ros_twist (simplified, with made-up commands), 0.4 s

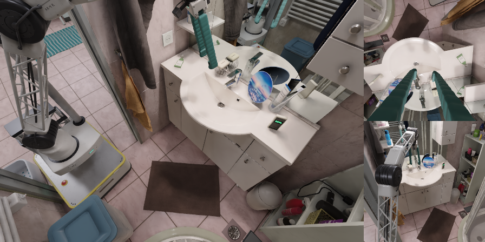R 646 801 1105, 11 34 -94, -89 44 5, 72. Camera 1009 151 1638, -35 42 -84, 77 63 0

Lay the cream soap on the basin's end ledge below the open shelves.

twist: {linear: {x: -0.021, y: 0.226, z: -0.068}, angular: {x: 0.09, y: -0.10, z: 0.34}}
gripper: {position: 0.072}
